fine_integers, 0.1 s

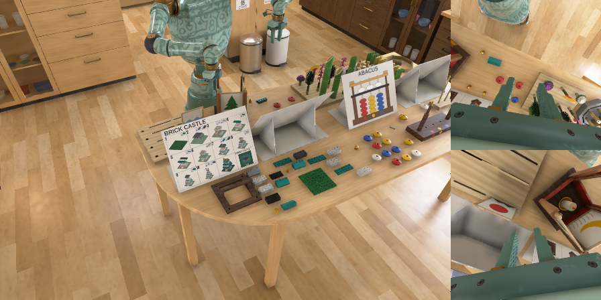R 526 -280 296, 1 0 -100, -49 87 0, 29. L 376 277 330, 0 0 -100, 1 100 0, 40. Base. Camera 1681 -1052 1209, -59 42 -69, 60 80 -2
52556,-27979,29602,-8025,30303,-10,2854,37583,27731,33004,-146,-31395,4,4040,0,0,0

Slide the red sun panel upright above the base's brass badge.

53223,-33154,29519,-12044,28926,-28,2854,37592,27753,32997,-146,-31395,-3,4040,-3,21,2
